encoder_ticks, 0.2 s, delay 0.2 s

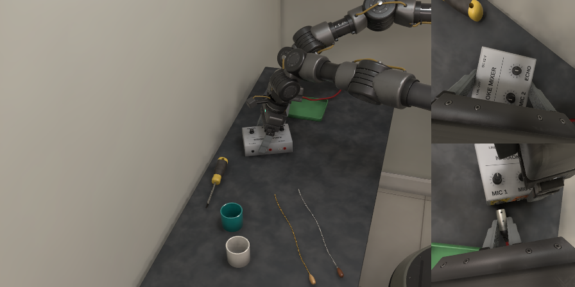R joints 94 2 -130 45 -30 41 41, 715 -45 846, 8 47 -88, 89 37 28, 17. L joints 89 -19 -135 17 -64 22 161, 744 73 851, 34 15 -93, 39 -92 0, 100. Torso joints 673. Camera 320 1376 1906, 32 -72 -61, -93 -35 -8
3116,2075,572,2557,1702,2514,2520,17,3063,1830,509,2244,1325,2293,3881,100,673

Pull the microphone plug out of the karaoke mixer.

3116,2077,573,2559,1704,2514,2519,0,3065,1834,536,2249,1317,2269,3870,90,673
